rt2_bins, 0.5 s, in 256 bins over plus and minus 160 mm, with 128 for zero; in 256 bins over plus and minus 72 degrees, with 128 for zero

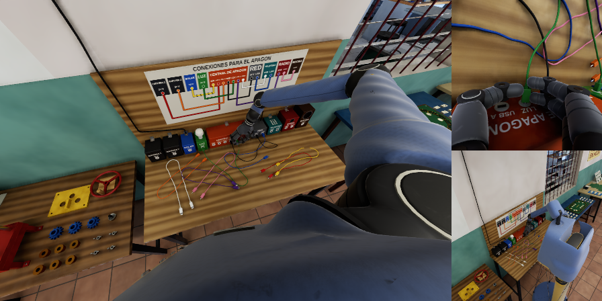R 732 -339 37, -1 38 -93, 1 93 38, 7, tips 0 -17 158, 15 9 161, -15 15 161. Base. Head -20 54. Camera 124 -33 885, 55 -20 -81, -34 -94 0

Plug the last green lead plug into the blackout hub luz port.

0 132 128 128 128 128 128 255 128 128 128 128 128 128 128 128 128 128 128 128 128 128
